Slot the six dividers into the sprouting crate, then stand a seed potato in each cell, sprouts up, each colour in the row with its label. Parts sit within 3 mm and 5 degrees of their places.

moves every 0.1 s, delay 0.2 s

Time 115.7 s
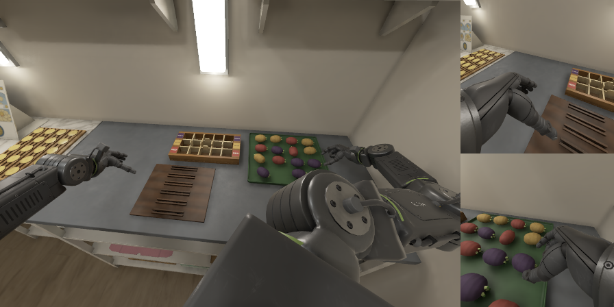C545 R605637381440579513521500598034t513507605i513572605m505536563r491534555l482533550e600578288 L415611353549580535565493424081t513510603i518411604m503410605r489410602l476412586e410556246 E446545

hold
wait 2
L500498497
hold
hold
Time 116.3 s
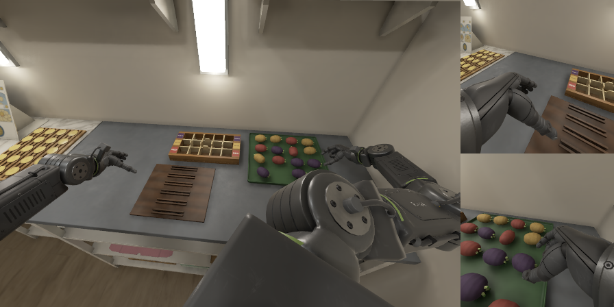C545 R605637382440579513521500598034t513507605i513572605m505536563r491534555l482533550e600578289 L415611353549580535565493424081t513510603i518411604m503410605r489410602l476412586e410556246 E446545

hold
hold
R497511500500504500500
R493522502500508500500
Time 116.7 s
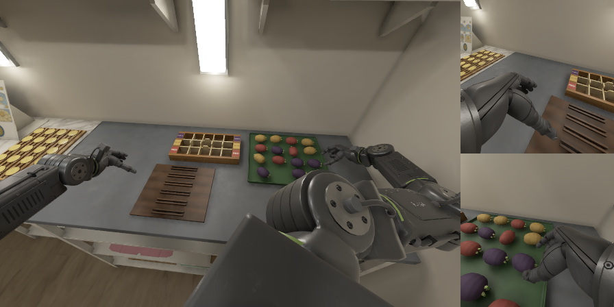C545 R605637382440579513521500598034t513507605i513572605m505536563r491534555l482533550e600578289 L415611353549580536565494424081t513510603i518411604m503410605r489410602l476412586e410556246 E446545

R491529503
R491528502
R494519501
hold
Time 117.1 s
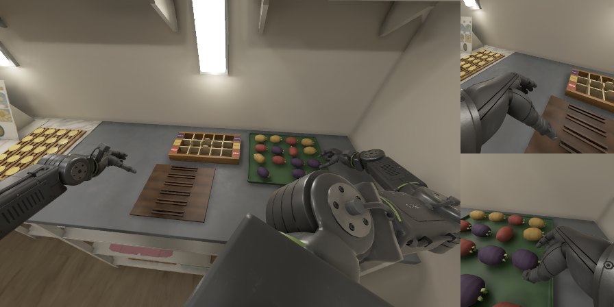C545 R602646383441579517528501596034t513507605i513572605m505536563r491534555l482533550e598583289 L415611353549580536565494424081t513510603i518411604m503410605r489410602l476412586e410556246 E446545

hold
L500499498
hold
hold
hold
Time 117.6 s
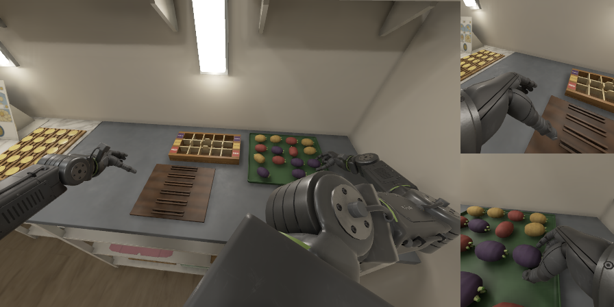C545 R602648383441579517528501596034t513507605i513572605m505536563r491534555l482533550e597585290 L415611353549580536565494424081t513510603i518411604m503410605r489410602l476412586e410556246 E446545

R500499498
R501498497e502496500
hold
hold
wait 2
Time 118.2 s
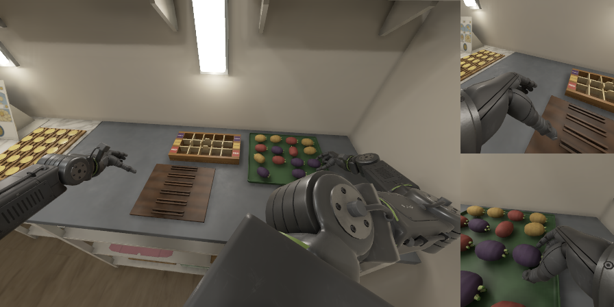C545 R602647383441579517528500596034t513507605i513572605m505536563r491534555l482533550e598583289 L415610353549580536565494424081t513510603i518411604m503410605r489410602l476412586e410556246 E446545

Rt500501500i500498500
Rt500504500i500496500
Ri500496500
Ri500495500
Rt500504500i500495500
Rt500504500i500495500
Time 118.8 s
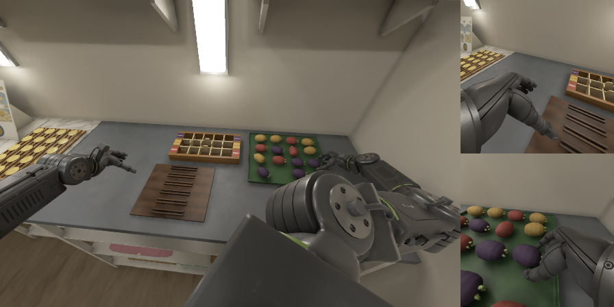C545 R602647383441579517528500596029t513510605i513568605m505536563r491534555l482533550e598583289 L415610353549580536565494424081t513510603i518411604m503410605r489410602l476412586e410556246 E446545

Rt500504500i500495500
Rt500504500i500494500
Rt500500499i500498500
Rt500506499i501494499m500500499
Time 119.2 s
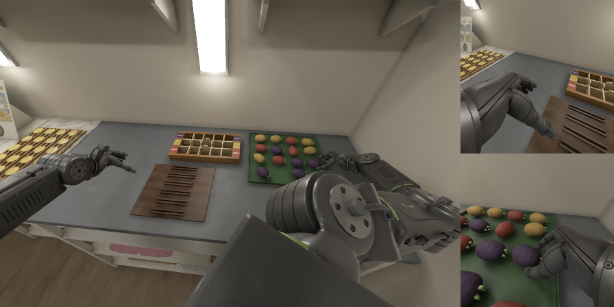C545 R602647383441579517528500596023t513514605i513562606m505536563r491534555l482533550e598583289 L415610353549580536565494424081t513510603i518411604m503410605r489410602l476412586e410556246 E446545

Rt500511498i501489497m500500497r500500497l501500498
Rt501512498
Rt501513498i501489498m500500497
Rt501514498i501489498m500500497r500500498l501500498
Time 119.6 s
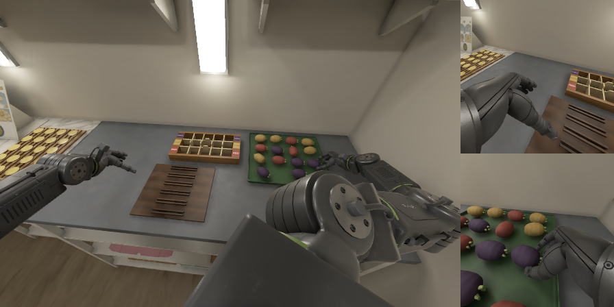C545 R602647383441579517528501596021t512515604i513560605m505536560r492534553l482533548e598583289 L415610353549580536565494424081t513510603i518411604m503410605r489410602l476412586e410556246 E446545

Rr500500498
Ri501487497m500500497r500500498l500500498
Rt501514497i502487497r500500498l500500498
Ri502486497m500500497r500500498e497507499
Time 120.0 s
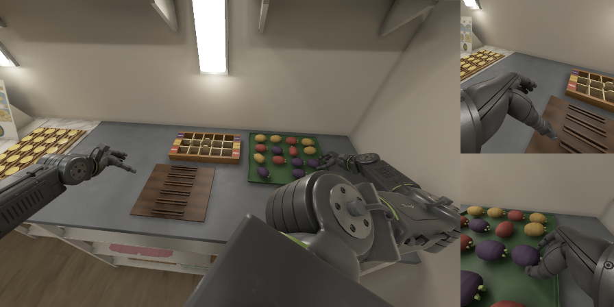C545 R602647383441579517528501596020t513515604i512560605m505537557r492533551l482533546e598583289 L415610353549580536565494424081t513510603i518411604m503410605r489410602l476412586e410556246 E446545

Rr500500498l500501498e494514497
Rt501515497m500500498r500501498e491520496
R500496498i502485496m500501498e492517496
R500488498500501500500t501516497l500501499e497507495
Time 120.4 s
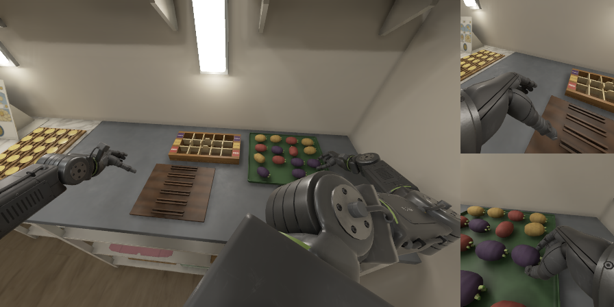C545 R602647383441579517528501596020t513516604i512560605m505537554r492534549l482534544e596587288 L415610353549580536565494424081t513510603i518411604m503410605r489410602l476412586e410556246 E446545

R498475499501500499500i503484496r500501499e505492493
R492460501502498498500
R478453505505494495500t502518496i503483496e514471490
R455459511510488489500t502520496i502481495r499501499e512473495
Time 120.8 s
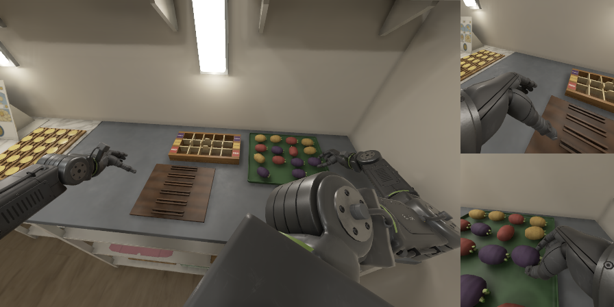C545 R600638383442580517527499596020t512516604i513560605m505538553r492535547l482535543e597586285 L415611353549580535565493424081t513510603i518411604m503410605r489410602l476412586e410556246 E446545

R435470516515482484500t503520495e508480503
R423479519517478482500
R419483521518477481500r500501500
R418485521519477481500
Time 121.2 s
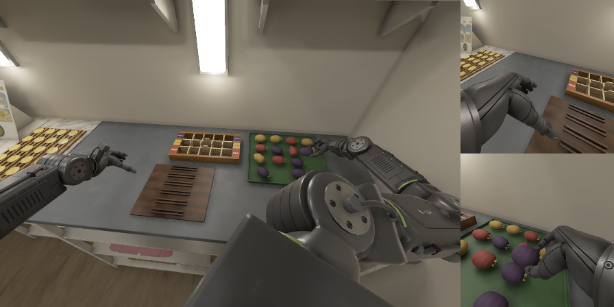C545 R580628389454587520505480598020t513516604i512560605m505538553r491536547l482535543e601577285 L415610353549580536565493424081t513510603i518411604m503410605r489410602l476412586e410556246 E446545

R418485521519477480500
R418486519519476480500e494477546
R416487518519476480500e487500542
R415488518519476481500e479522540
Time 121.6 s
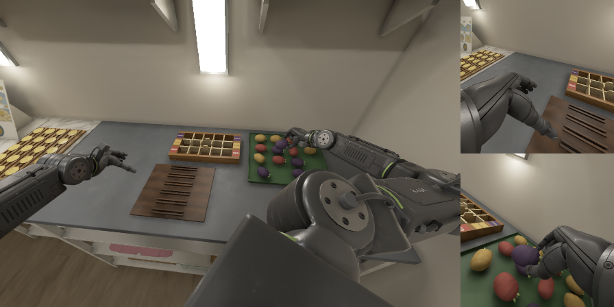C545 R553624397469591528473463589020t513516604i512560605m505538553r491536547l482535543e601569297 L415610353549580535565494424081t513510603i518411604m503410605r489410602l476412586e410556246 E446545

R417488520519477481500e474527541
R419489520519477480500
R425491519518479481500
R438493515515482484500
